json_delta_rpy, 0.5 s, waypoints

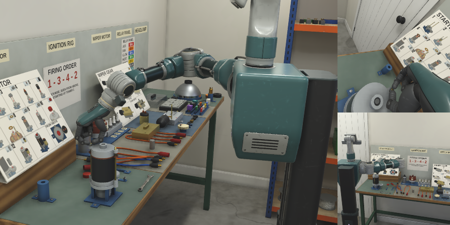R 548 -157 178, 0 0 -100, 92 39 0, 1, tips 18 34 107, 19 54 109, 6 45 63, -10 42 56, -22 41 51. Base. Camera 158 1017 656, 11 -95 -28, -99 -13 4

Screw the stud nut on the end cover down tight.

{"arm": {"position": {"x": 0.0, "y": 1.9, "z": -0.4}, "rotation": {"roll": -0.2, "pitch": 0.0, "yaw": 0.2}, "grip": 0.06, "thumb": {"thumb_x": -0.3, "thumb_y": -3.7, "thumb_z": 0.1}, "index": {"index_x": -1.0, "index_y": 3.3, "index_z": 0.1}, "middle": {"middle_x": 0.0, "middle_y": -0.3, "middle_z": 0.4}, "ring": {"ring_x": -0.1, "ring_y": 0.2, "ring_z": -0.2}, "little": {"little_x": 0.3, "little_y": 0.0, "little_z": 0.0}}, "base": {"forward": 0.1, "left": 0.0, "turn_left": 0.0}}
